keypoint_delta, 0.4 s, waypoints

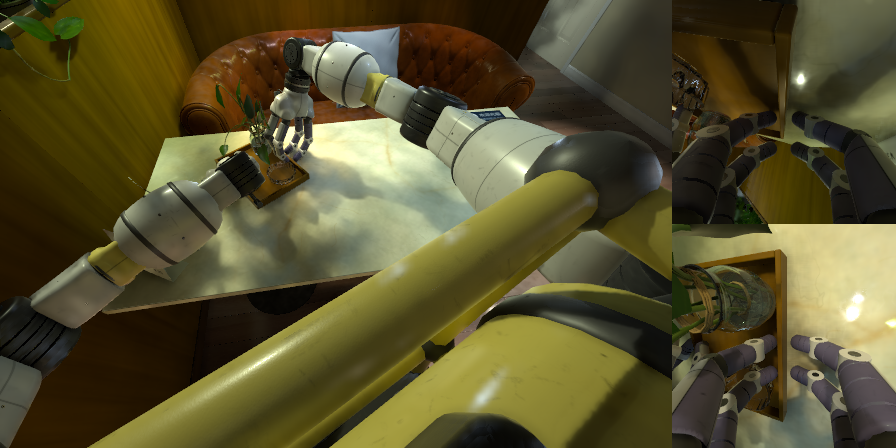R -192 658 815, -25 94 -23, 70 34 63, 22, tips 30 -24 235, 29 24 234, -29 23 234, -29 -24 235. L -370 640 665, -43 63 64, -73 17 -66, 24, tips 29 25 234, 29 -25 235, -29 -25 235, -29 25 234. Camera 688, 0 81 58, 100 0 0

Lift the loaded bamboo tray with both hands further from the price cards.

R498505498508504508488495489t500508497i500490496m500490496r500510496 L501501501509499508491503492t500496499i500507498m500507498r500493498
